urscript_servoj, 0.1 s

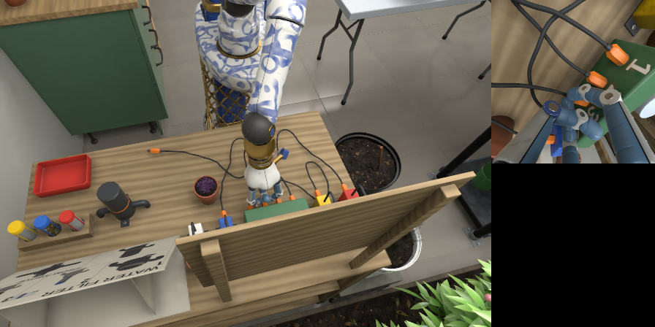R joints -14 50 -32 94 52 34 -49, 630 -69 49, 29 2 -96, 96 4 29, 14, tips 0 27 100, 7 -5 138, -8 -5 138. Torso joints 538. Base. Camera 955 -207 818, -51 13 -85, 25 97 0
servoj([-0.2381, 0.8688, -0.5530, 1.6407, 0.9089, 0.5959, -0.8635])
rq_move(230)
set_thumb([0.000, 0.027, 0.100])
set_index([0.007, -0.005, 0.138])
set_middle([-0.008, -0.005, 0.138])
set_torso([0.538])
set_base([0.000, 0.000, 0.0000])

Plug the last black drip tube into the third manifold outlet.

servoj([-0.2531, 0.8557, -0.5658, 1.6715, 0.9328, 0.5850, -0.8885])
rq_move(229)
set_thumb([0.000, 0.028, 0.101])
set_index([-0.008, -0.004, 0.130])
set_middle([0.007, -0.004, 0.129])
